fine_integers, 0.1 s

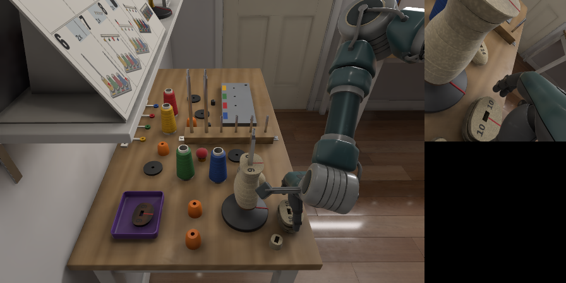R 356 -290 54, -5 -2 -100, 14 -99 2, 88, tips 15 -5 124, 24 98 125, 7 98 125, -10 40 67, -21 39 60. Base. Camera 475 139 591, 13 -76 -63, -99 -16 -1
35592,-29013,5351,31122,2164,-870,8760,1489,-458,12423,2407,9793,12540,682,9813,12539,-962,3988,6658,-2088,3908,5994,0,0,0

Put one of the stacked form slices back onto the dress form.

35624,-28954,4127,31145,2044,-872,8750,1495,-453,12426,2404,9811,12536,679,9831,12539,-967,3979,6656,-2061,3913,6001,-14,-12,3
